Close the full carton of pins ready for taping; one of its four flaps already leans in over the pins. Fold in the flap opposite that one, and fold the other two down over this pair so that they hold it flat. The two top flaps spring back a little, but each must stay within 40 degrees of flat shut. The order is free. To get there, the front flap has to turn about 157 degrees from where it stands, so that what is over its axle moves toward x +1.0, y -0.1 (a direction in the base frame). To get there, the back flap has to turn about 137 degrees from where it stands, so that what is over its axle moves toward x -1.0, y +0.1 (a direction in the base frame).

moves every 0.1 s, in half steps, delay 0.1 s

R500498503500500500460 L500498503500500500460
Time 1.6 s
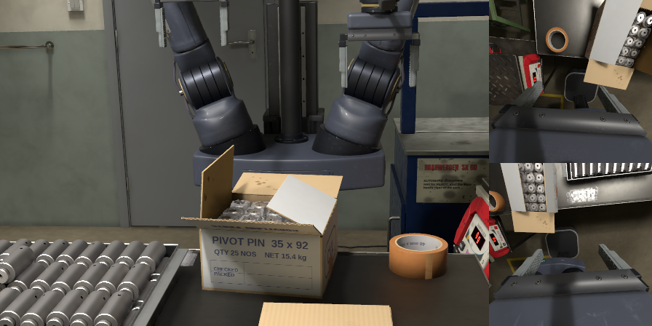C514 R475532599500600500401500513110e449484672 L560551573500600500401500513110e592486645

R495510490500502500460 L502512504502500507460
R488526468500502500460 L505532507502502518460
R480542447500504500500 L508552510504504528500
R475554435500504500460 L508564512504506531460
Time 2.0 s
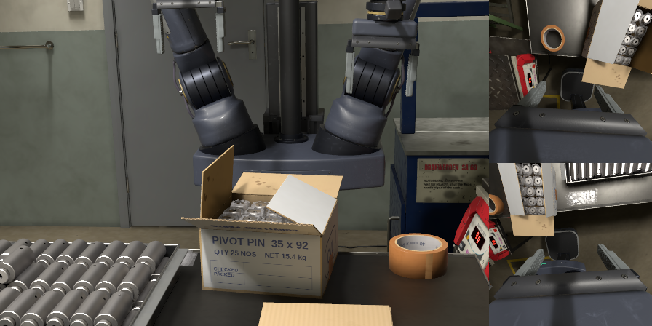C514 R474536594500600501401500514099e449484669 L561556574491600502401491514089e594486645

R474558431499504501463 L508570512504504531460
R472562426497506500500 L506574514507504531460
R475562426 L506574514507504531460
R475564429500504500500 L504574514504504531460
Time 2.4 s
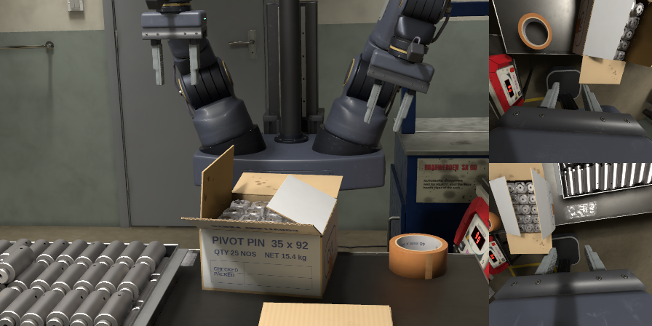C514 R468550578500600500402500518054e449489656 L562572577468594508407467516037e599488644

R481566434500504500500 L499572513504504531470
R484570437499506501500 L495572512504506531500
R491578441497506500500 L491574510504506531500
R503582452497504500500 L486572512506504529500
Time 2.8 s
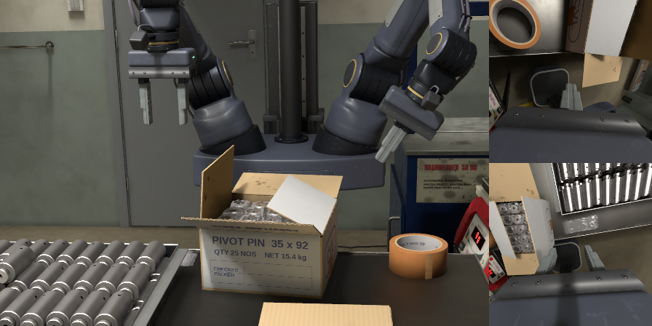C514 R464565563500600501402500522054e450498641 L562589579447584512418445518000e605494636

R508576464499504501500 L485564511506504527500
R510564474500504500500 L486550509504504522500
R508540485 L492530506502502515500
R504514496 L497512503
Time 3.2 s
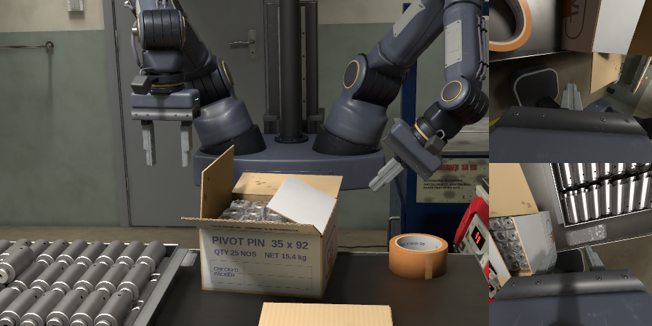C514 R465581555500600501403500524054e452506631 L559602580432572517431430518000e611504626

hold
hold
L499498501
R499500501
hold
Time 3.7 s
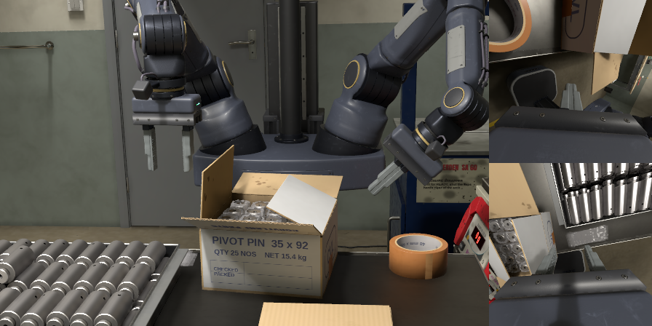C514 R466582555500600500403500524054e452507630 L559602580431571518432429518000e612506625

R497498503 L499496504
hold
R499498504
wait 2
R530506497 L478516507
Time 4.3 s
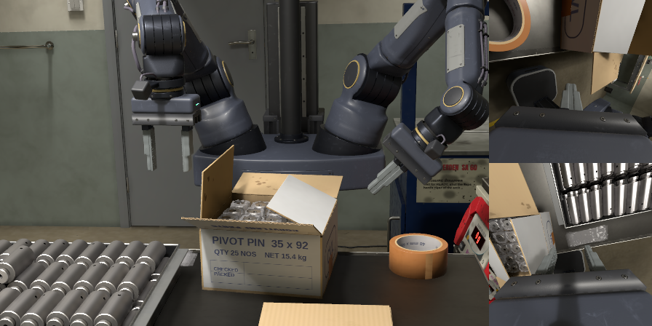C514 R465582555500600500403500524054e452506630 L559602581431571518432429518000e612506625

R562512488 L455532514
R584514481 L441538517
R591510480 L436534518
R594508479 L433526521
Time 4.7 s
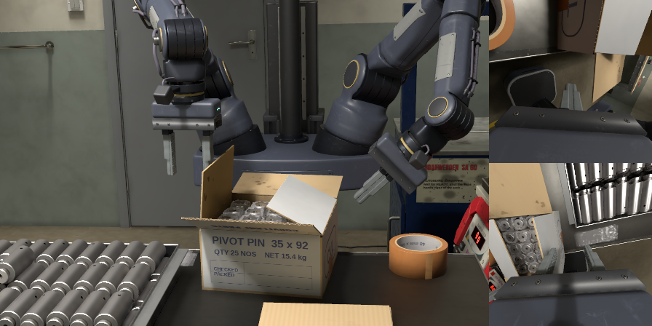C514 R477584552500600500403500524054e458509626 L550608583431571518432429518000e610508621

R595506478e554534467 L436514520
R595506478 L461486516
R591512480 L488456513
R563536487 L502432507
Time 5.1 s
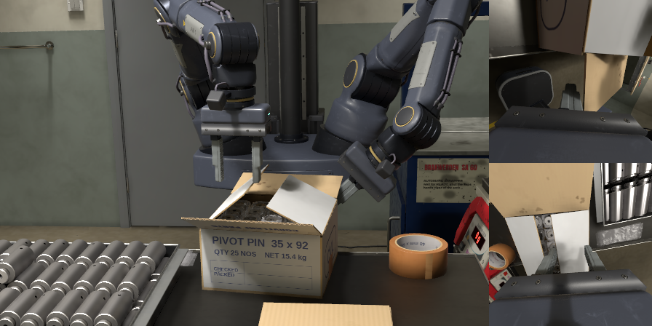C514 R498586547500600501403500525054e471515619 L538611586431571518432429517000e606509618

R532562494 L500422500
R513566498 L493422483
R503556500499502499500 L488428465
R499536501 L485444448
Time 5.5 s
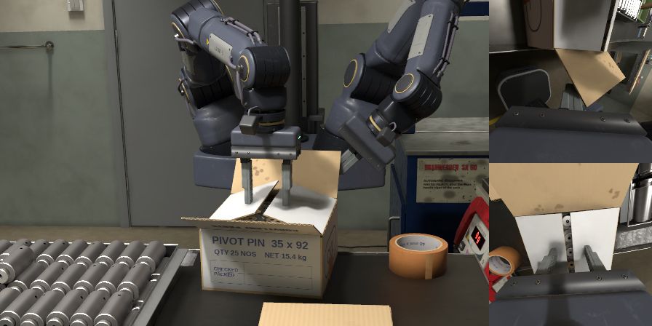C514 R508597544500600501403500525054e477523615 L538595585431571517431429518000e605500627

R497520503 L481458434
R499506501 L479478427
L479494425
L481512432
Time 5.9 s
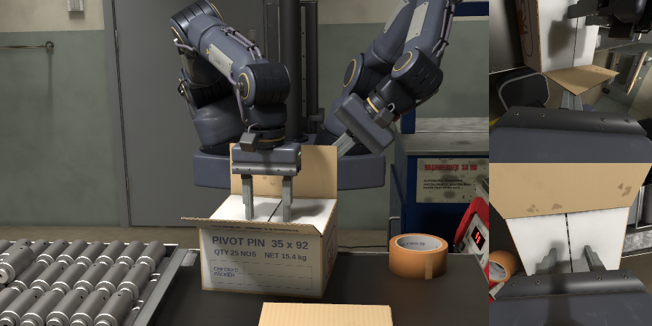C514 R508602544500600500403500525054e477524614 L534586571432571518431429518000e601502622

R497494503499500499460 L483526441
R492470503495502490460 L488534457
R478446504493504481460 L490536472
R449442500492504476500 L493530483
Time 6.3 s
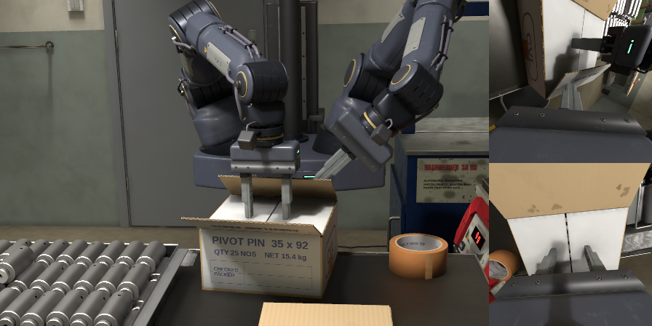C514 R507600544503600499403503526054e475522615 L531591558431571518432429517000e596511612

R423458496492504476500 L497522492
R409474491492506474460 L497510497
R407486487492506474500 L499502501
R407498481492506476500
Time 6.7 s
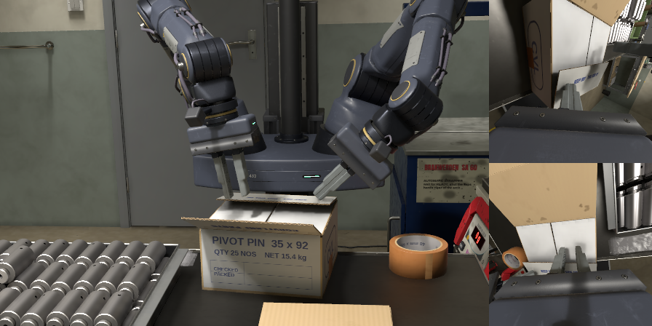C514 R492591543521597492407523529014e458516621 L530596556431571518432429517000e595515609

R409508475490506475500
R422522465492506474500
R437538454493506475500
R459554444490506475500
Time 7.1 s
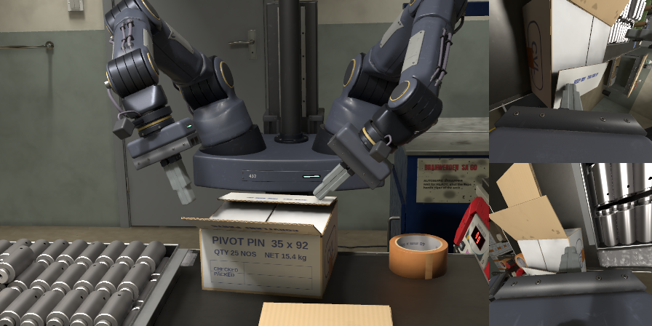C514 R473593537539591484415542530000e442522623 L530596556431571517432429518000e595515609

R483562441490506475500
R520558448490506475500
R551552455490506475500
R567534464490506478500
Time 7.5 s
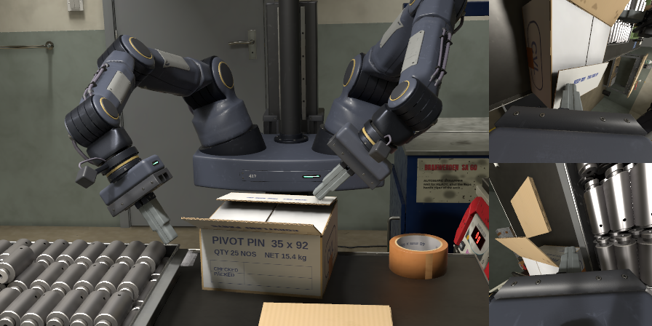C514 R469605524555580477426560531000e440543615 L530596556431571518432429517000e595515609

R567514474492504482500
R540482488495502490500
R513452501498502496500
R504432514e486462512
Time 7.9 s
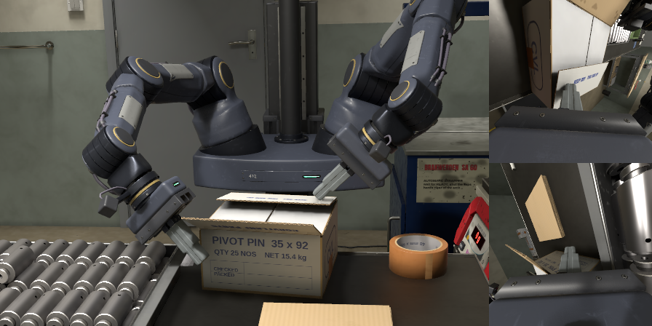C514 R481609518564571471435570529000e444550612 L530596556431571518432429518000e595515609

R506424524e480450519
R511428539
R514440556
R516454569
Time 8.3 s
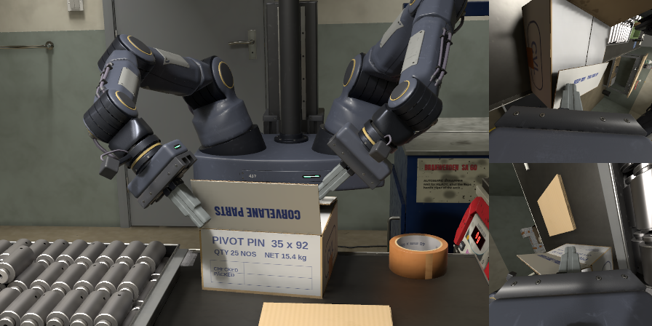C514 R483594522564571470436571530000e439538617 L530596556431571518432429518000e595515609

R518470573
R518496570
R516518563
R513530549500498500500
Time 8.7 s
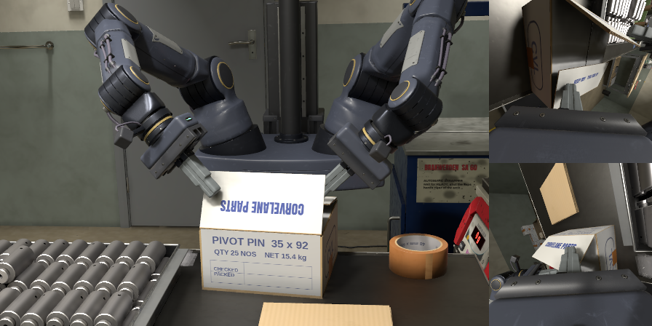C514 R486588537564571470436571530000e431524628 L530596556431571518432429518000e595515609

R509534535
R505530521
R502522513
R502512507
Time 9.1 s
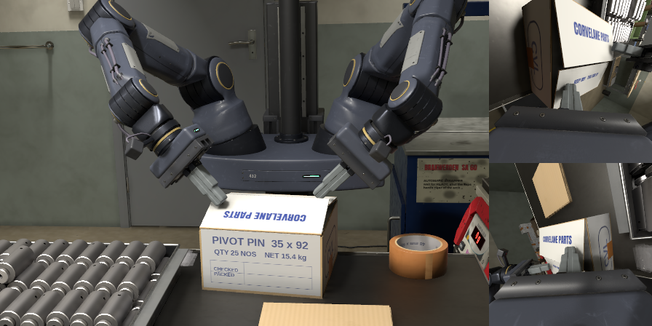C514 R488595545564571470436571529000e428523631 L530596556431571518432429518000e595515609

hold
hold
R500498503
hold
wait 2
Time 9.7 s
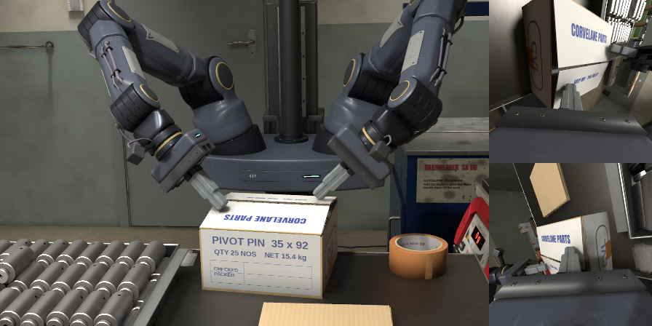C514 R489596545564571471436571529000e428524631 L530596556431571518432429518000e595515609

R501496501 L501498501
hold
hold
hold
R493468505 L510470501
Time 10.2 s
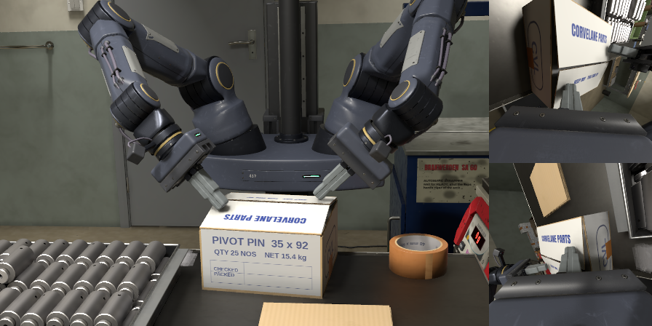C514 R489596545564571471436571529000e428524631 L530596556431571518432429518000e595515609

R482438508500500500540 L520438499500500500540
R470418516500500500540 L534418498500500500540
R457414521500500500540 L547414499500500500540
R446418527500500500540 L559418497500500500540
